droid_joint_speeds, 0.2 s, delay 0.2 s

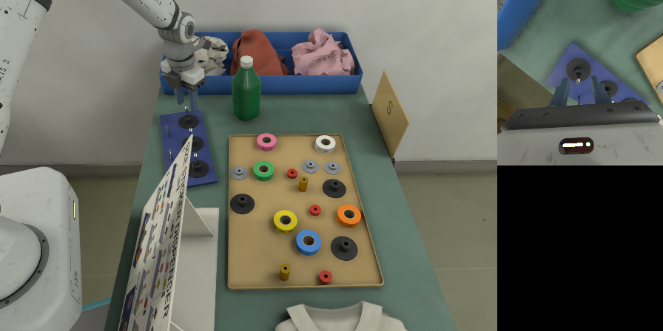R joints -45 45 94 0 41 8, 469 409 82, 0 0 -100, 59 -80 0, 39. Torso joints 489. Base. Camera 365 -398 720, 22 62 -75, 95 -32 1

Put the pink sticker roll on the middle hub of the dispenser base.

[0.38, 0.12, -0.17, 0.00, 0.04, -0.66, 0.46, 0.000, 0.000, 0.000, 0.00]
